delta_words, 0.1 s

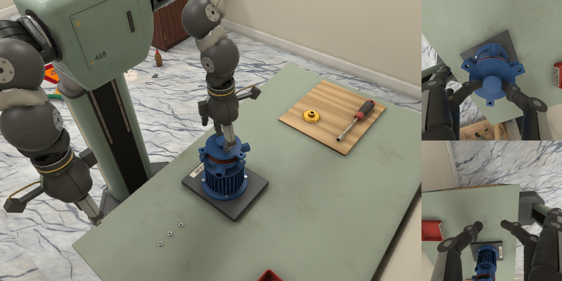R -266 526 316, 0 100 -1, -75 1 66, 32, tips 0 -25 145, 23 99 132, 0 24 146, -23 103 129. L 3 568 537, 1 100 -1, 32 -1 -95, 31, tips 0 26 144, 23 -80 144, 0 -23 146, -23 -80 144. Base. Camera 761, -4 73 68, 100 5 0

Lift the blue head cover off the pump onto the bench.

R left 1 away 1 tipaway 0 open 1t500500500i500504496m500500500r500499501 L right 9 up 25 away 14 ccw 3 close 15t500480493i500502501m500528487r500502501 B500500500
